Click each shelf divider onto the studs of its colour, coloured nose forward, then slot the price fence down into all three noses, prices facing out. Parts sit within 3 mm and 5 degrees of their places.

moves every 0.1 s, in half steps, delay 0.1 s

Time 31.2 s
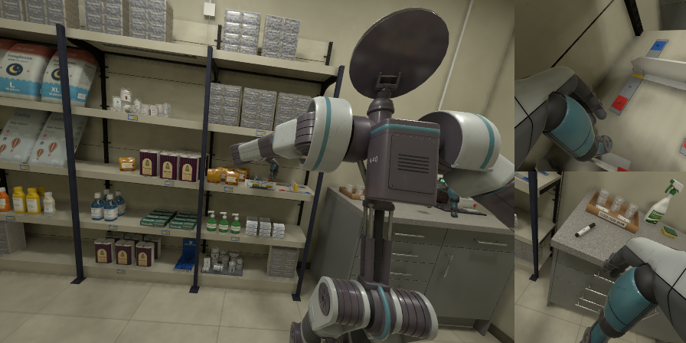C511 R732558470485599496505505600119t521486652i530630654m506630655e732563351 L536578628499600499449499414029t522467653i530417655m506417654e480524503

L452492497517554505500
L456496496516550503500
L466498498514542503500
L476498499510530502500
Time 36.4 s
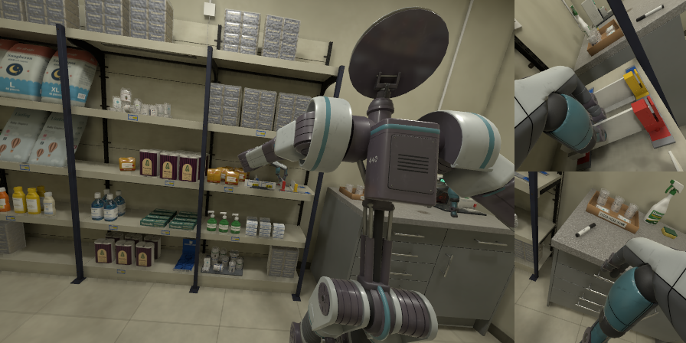C511 R732558470485599496505505600119t521486652i530630654m506630655e732563351 L556581619518598505404519480000t517452652i530437654m503433655e494532509

L500520500
L498524500t517451471
L498536500
L500542500
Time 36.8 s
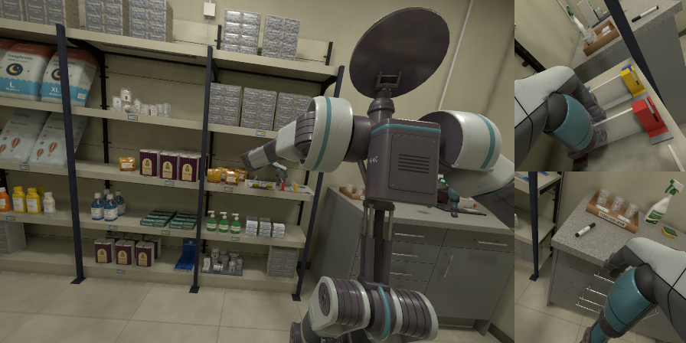C511 R732558470485599496505505600119t521486652i530630654m506630655e732563351 L556583620518598504403519482000t517452652i530437654m503433655e497532510

L500550502t511452472m504519489
L500556502
L500558502
L500554502
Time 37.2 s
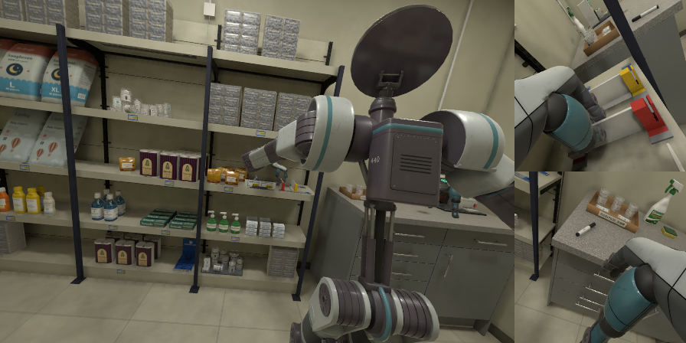C511 R732558469485599496505504600119t521486652i530630654m506630655e731563350 L556584619519598505404519482000t517451651i530436655m505432655e498533510

L500538502
L502520502e494500501
L502506502
L502498502
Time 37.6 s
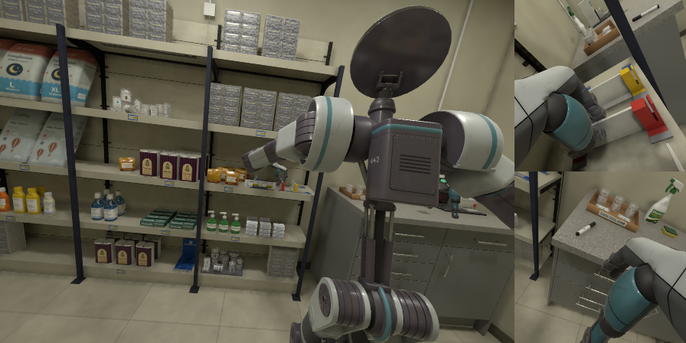C511 R732559469485599496505505600119t521486652i530630654m506630655e731563350 L556584619518598504404519482000t517450651i530436655m505432655e497533510

L502496500
L502496500
hold
hold
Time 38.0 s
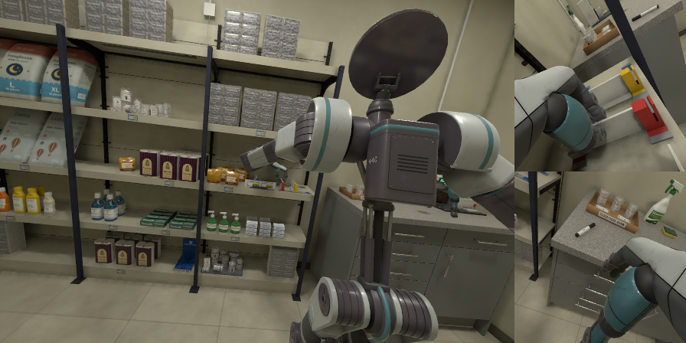C511 R732558470485599496505505600119t521486652i530630654m506630655e732563351 L556583620518598504403518482000t517451651i530436655m505432655e496532509

L502500500t508463482i498527486m501515492
Lt503487496i499510497m501505498
L500502500t500501500i500499500m501500500
Lm501499500
Lt500500499i500499499
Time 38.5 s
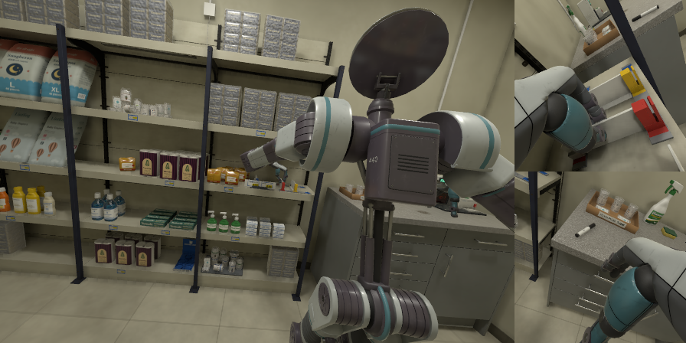C511 R732558470485599496505504600119t521486652i530630654m506630655e732563351 L556583620518598504403518482000t517452652i530435655m506431656e496532509

L500500500t500500499m499499499
L504484501t500501499i500497499m499497499
L501468504502500498500t502506500i500491499m500493499
L478462508512502500500t503510501i500487500m500491500
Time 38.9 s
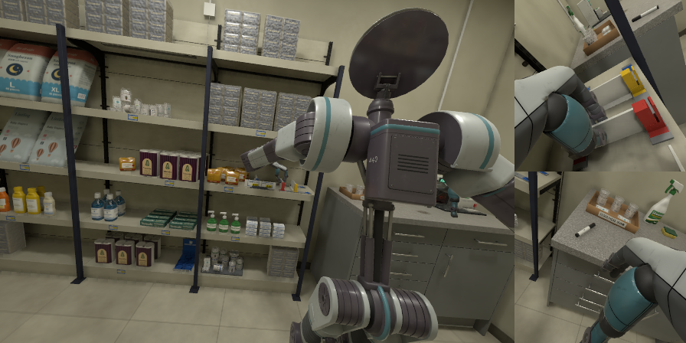C511 R732558470485599496505505600119t521486652i530630654m506630655e732563351 L556582620518598504403518482003t517455652i530433654m505429655e496532510

L449472513520504502500t504514501i500487500m501490500
L418486513520504502500t503509501i500491501
L404496512518502503500t501503501e459492480
L398504511515502507500e459488480
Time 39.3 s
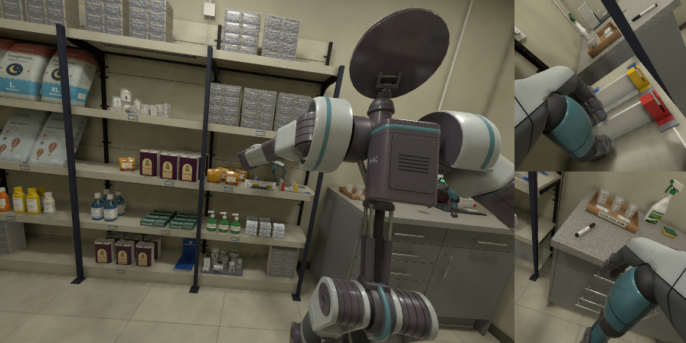C511 R732558470485599496505504600119t521486652i530630654m506630655e732563351 L547575623517597514403519486028t521467653i530419654m506418654e490530507

L400504514515502509500e466486483
L402508514514500511500e474490487
L404504514514500511500e476488487
L412504514512500510500e481488492
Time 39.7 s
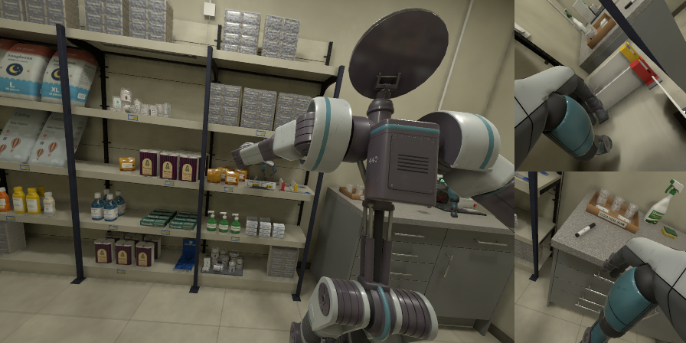C511 R732558470485599496505504600119t521486652i530630654m506630655e732563351 L526576626512596525402515489029t521467653i530417655m506417654e483528504

L420508511508498510500e487490495
L437504510506498509500e490490498
L455500510507500507500e494490499
L477504506
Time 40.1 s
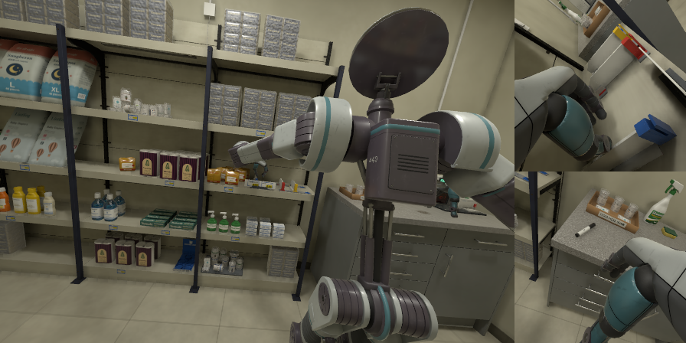C511 R732558470485599496505504600119t521486652i530630654m506630655e732563351 L509576628506595532401510490029t521466653i530417655m506417654e480525503

Lt501501500
hold
hold
L484504501503502507500t500501500
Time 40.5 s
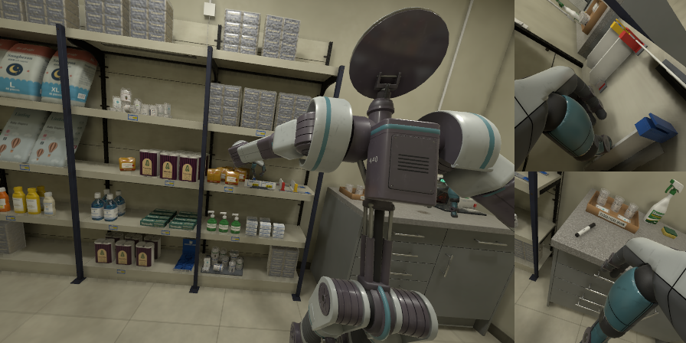C511 R732558470485599496505505600119t521486652i530630654m506630655e732563351 L506577629504594533401508490029t521466653i530417655m506417654e480525503

L467510504506504511500t500498500i500502500m500502500
L469528504506502511500t500496500i500506500m500505500
L481544503t500496500
L494546501501500504500t500497500i500506500m500505500
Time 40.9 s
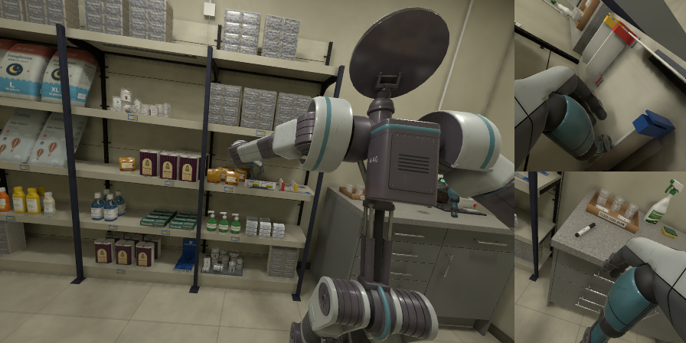C511 R732558470485599496505505600119t521486652i530630654m506630655e732563351 L501579630499593536400503492024t521464653i530419655m506419654e479524502

L498530502t500497500i500506500m500505500
L500516500500500500500t500497500i500506500m500505500
Lt500497500i500506500m500505500
Lt500497501i500506500m500505500
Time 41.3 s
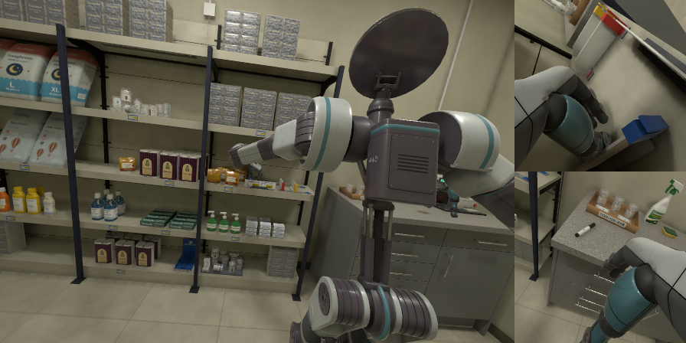C511 R732558470485599496505505600119t521486652i530630654m506630655e732563351 L500586630498593536400501492013t521460653i530427655m506425655e481527502

Lt500497501i500506500m500505500
L500502500t500496500i500506499m500505500
Lt500494500m500505500
Lt500494500m500504500
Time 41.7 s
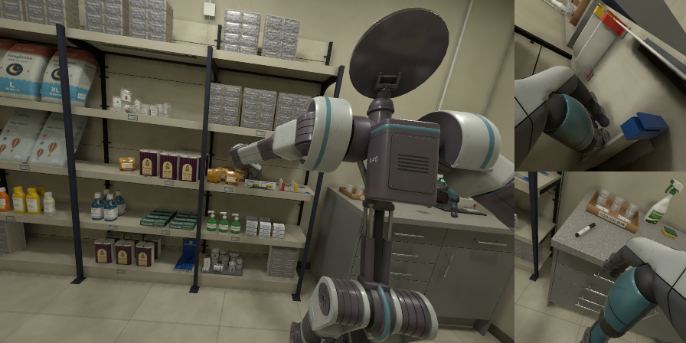C511 R732558470485599496505505600119t521486652i530630654m506630655e732563351 L500586630498593536400501492003t522456654i530434655m506431655e481527502

Lt500495500
Lt500494498i499503499m500502499
Lt502479492i499514495m500507497
Lt503474489i499517493m500509496
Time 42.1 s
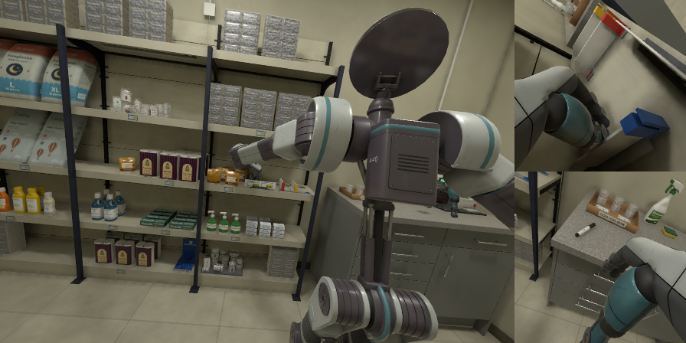C511 R732558470485599496505505600119t521486652i530630654m506630655e732563351 L500586630498593536400501492000t522451654i530435654m506435655e481527502

Lt502482493i499513495m500505498
L500498500t502487495i499509496m500502499
L506490499t501496497i499502498m500496500
L513478498t500510499i501489500m500486501
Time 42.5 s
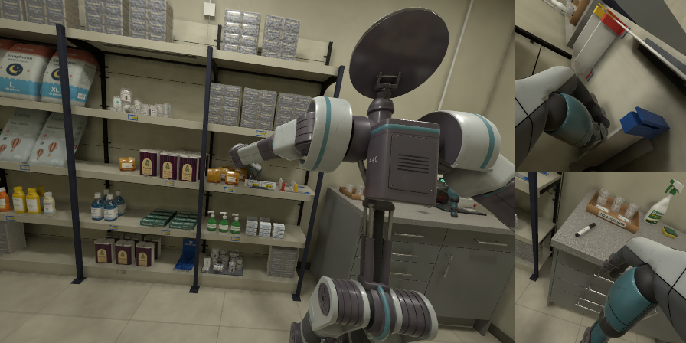C511 R732558470485599496505505600119t521486652i530630654m506630655e732563351 L500586630498593536400501492000t521448652i530436655m506439653e481527502

L513464498500502502500t500519501i501479502m500482502
L507456495497504504500t500519501i501481501m500482501
L491456492497506504500t500513501i500489500
L478464490497506504500
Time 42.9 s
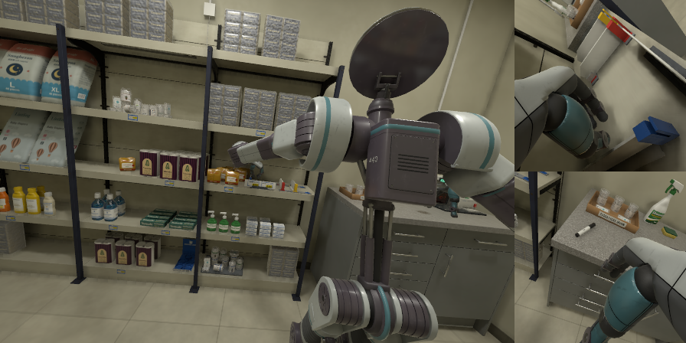C511 R732558470485599496505505600119t521486652i530630654m506630655e732563351 L502579629497593536400500493022t521463653i531419656m505422655e479525502

L467480492497504504500e490478500
L467494494
L470502496498502502500t500499500i500501500
L478506498t501499501i499501500
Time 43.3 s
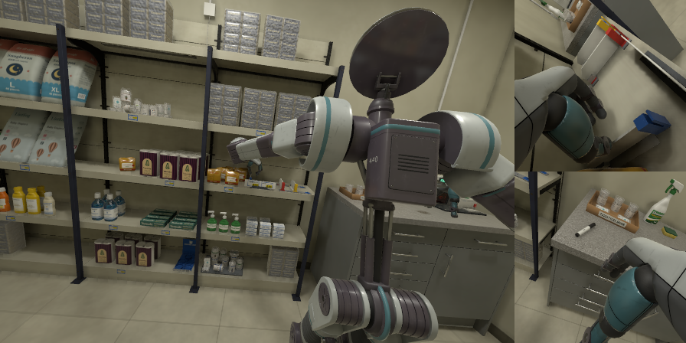C511 R732558470485599496505505600119t521486652i530630654m506630655e732563351 L496574627496594535400497496031t521468653i531416655m505417654e477521502

L490504498
L496502499
hold
hold
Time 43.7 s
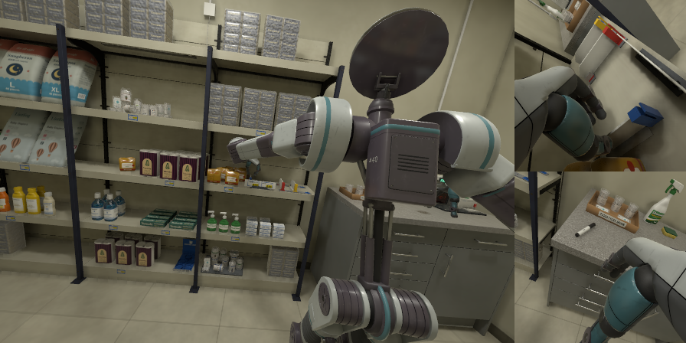C511 R732558470485599496505505600119t521486652i530630654m506630655e732563351 L493575627496594534400497497030t522467654i530417655m505417654e477521503

L500518500
L498534500t500497500i500502500m500501501
L498544500t500494500i500505500m500504501
L498540500i500505500m500505500
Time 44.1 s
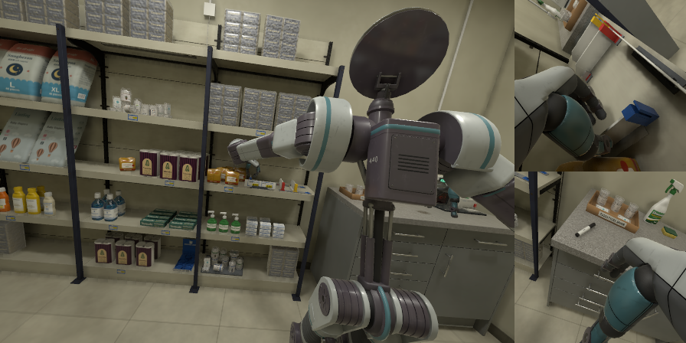C511 R732558470485599496505505600119t521486652i530630654m506630655e732563351 L493580627496594534400497497028t522466654i530418655m505417655e478522503

L500532500t500494500i500505500m500506500
L500526500t500495500i500505500m500506500
Lt500495500i500505500m500505500
L500506498t500495500i500506500m500506500
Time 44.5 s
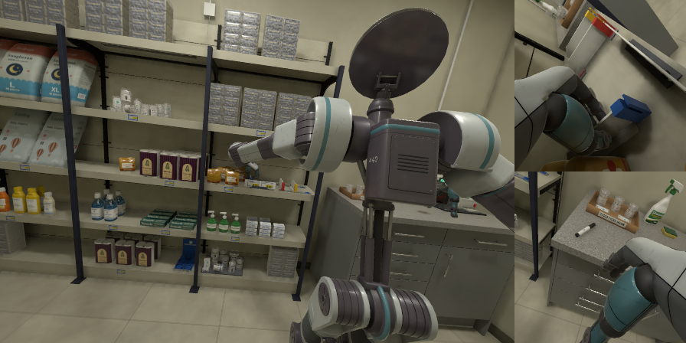C511 R732558470485599496505505600119t521486652i530630654m506630655e732563351 L493586627496594534400497497014t522459654i530424655m505425655e480525503

Lt500495500i500506500m500506500
Lt500494500i500506500m500506500
Lt500494500i500506500m500506500
Lt500496500i500505500m500505500
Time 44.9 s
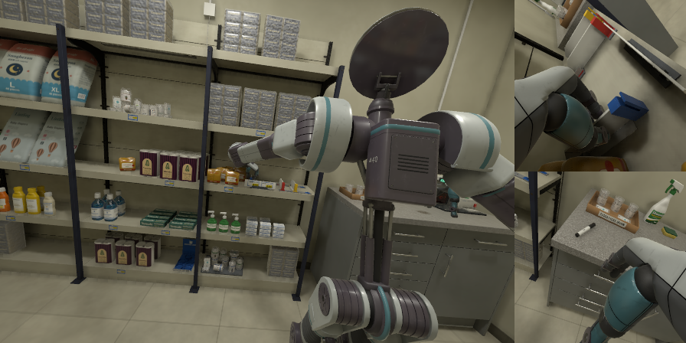C511 R732558470485599496505505600119t521486652i530630654m506630655e732563351 L493586627496594534400497497002t522454654i530431655m505431655e480525503

Lt502480492i500513494m501507496
Lt505461480i499524487m501512492
Lt508448468i499533480m502517489
Lt507450470
